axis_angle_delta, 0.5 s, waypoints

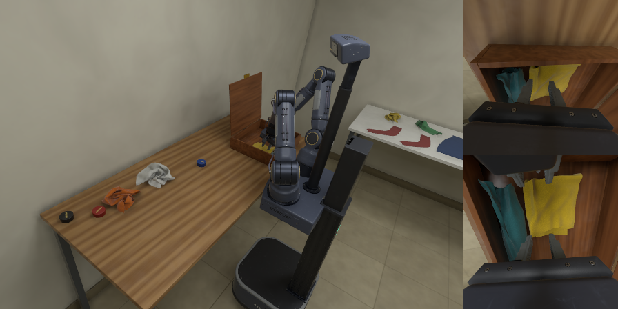R 366 -350 94, 23 1 -97, 97 0 23, 34. L 365 -240 93, 23 -27 -93, 97 1 23, 32. Base. Camera -252 1179 1006, 43 -71 -55, -81 -58 11

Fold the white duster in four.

right position: 2.1 0.7 5.7; rotation: -0.09 1.00 0.00 7.9
left position: 2.3 1.2 5.9; rotation: 0.20 0.98 0.09 8.8; gripper: 3.5
base: 0.0 0.0 0.0
